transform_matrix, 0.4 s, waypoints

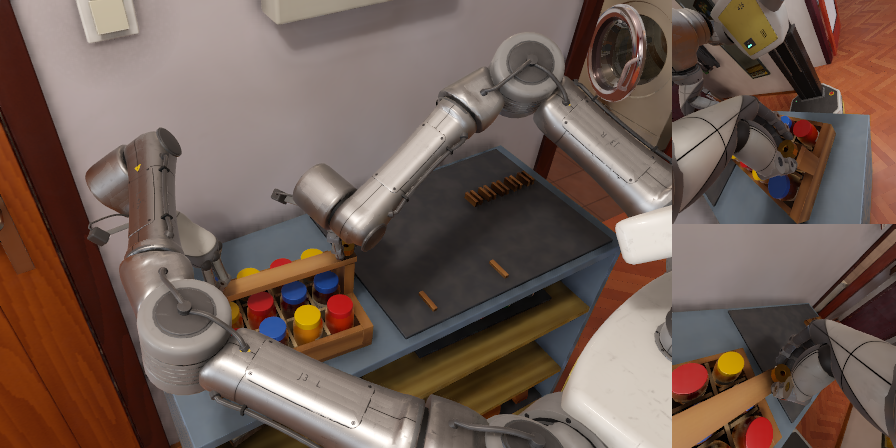R 592 23 176, 1 0 -100, 33 -94 0, 28, tips 15 27 134, 26 71 135, 7 71 135, -12 47 60. L 669 289 175, 0 0 -100, 83 55 0, 27, tips 15 -27 135, 26 -70 136, 7 -69 136, -11 -47 60. Base. Camera 18 555 944, 55 -49 -68, -65 -76 2
right matrix: 0.943 0.332 0.011 0.592 0.332 -0.943 0.001 0.023 0.010 0.003 -1.000 0.176; gripper: 0.028; thumb: 0.015 0.027 0.134; index: 0.026 0.071 0.135; middle: 0.007 0.071 0.135; ring: -0.012 0.047 0.060
left matrix: -0.550 0.835 -0.003 0.669 0.835 0.550 -0.001 0.289 0.001 -0.003 -1.000 0.175; gripper: 0.027; thumb: 0.015 -0.027 0.135; index: 0.026 -0.070 0.136; middle: 0.007 -0.069 0.136; ring: -0.011 -0.047 0.060
base: 0.000 0.000 0.000

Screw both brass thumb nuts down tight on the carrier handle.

right matrix: 0.650 0.760 0.002 0.592 0.760 -0.650 -0.002 0.023 0.000 0.003 -1.000 0.176; gripper: 0.037; thumb: 0.014 0.023 0.133; index: 0.026 0.077 0.135; middle: 0.007 0.078 0.135; ring: -0.012 0.045 0.064
left matrix: -0.898 0.440 -0.004 0.669 0.440 0.898 -0.001 0.291 0.003 -0.003 -1.000 0.175; gripper: 0.039; thumb: 0.014 -0.020 0.134; index: 0.026 -0.079 0.136; middle: 0.007 -0.079 0.135; ring: -0.011 -0.045 0.064
